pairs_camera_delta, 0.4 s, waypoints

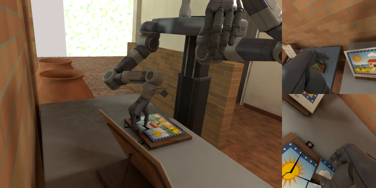R -3 151 915, 9 91 41, -83 30 -48, 25, tips 15 19 124, 14 75 125, 7 43 69, -10 42 59, -22 41 54. L 168 -113 469, -6 95 32, 38 -27 88, 96, tips 15 12 123, 21 -106 124, 4 -106 125, -13 -107 122, -28 -104 102. Base. Camera 475, 6 -95 -32

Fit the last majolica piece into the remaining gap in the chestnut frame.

R: position x=+14 y=+0 z=+9 rotation rx=+0.1 ry=-0.1 rz=+0.0 thumb thumb_x=+0 thumb_y=+0 thumb_z=+0 index index_x=+0 index_y=+0 index_z=+0 middle middle_x=-1 middle_y=+1 middle_z=+3 ring ring_x=+0 ring_y=-1 ring_z=+4 little little_x=+1 little_y=-1 little_z=+4 | L: position x=+0 y=+0 z=+0 | base forward=+0 left=+0 turn_left=+0.0
